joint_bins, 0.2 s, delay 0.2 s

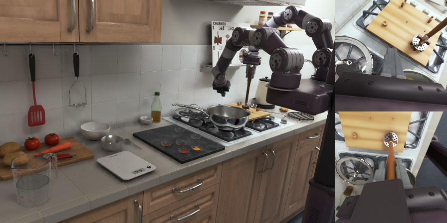R joints 7 28 29 72 0 51 66, 519 -248 307, 0 0 -100, -96 -29 0, 23. L joints -16 60 18 68 93 34 49, 588 -97 194, 30 -67 -68, -91 -41 1, 0. Torso joints 972. Base. Camera -563 1348 603, 72 -63 -29, -64 -77 6

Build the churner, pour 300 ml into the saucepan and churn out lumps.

128 128 128 128 128 128 207 42 128 128 128 128 128 128 128 0 128 128 128 128
